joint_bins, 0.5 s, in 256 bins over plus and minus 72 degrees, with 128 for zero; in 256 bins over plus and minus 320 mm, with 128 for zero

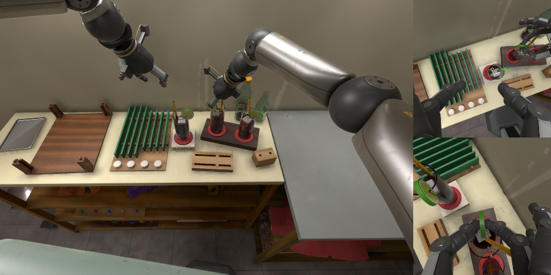R joints 84 3 -88 46 -61 5 148, 718 73 189, 21 43 -88, 95 -29 8, 2, tips 0 -10 145, 23 78 145, 0 9 146, -23 79 145. L joints 125 48 -120 106 -62 4 -136, 623 250 341, 41 -11 -90, -25 -97 0, 50, tips 0 35 145, 23 -103 129, 0 -33 147, -23 -103 129. Torso joints 863. Base. Head 8 52. Camera 131 12 723, 61 8 -79, 14 -99 0

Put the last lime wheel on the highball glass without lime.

128 128 128 128 128 128 128 9 128 124 130 128 128 128 128 135 131 128 128 128 128 128 128 128 128 128 128 101 128 128 128 128 128 128 128 128 128 128 128 128 128 128 128 128 128 128
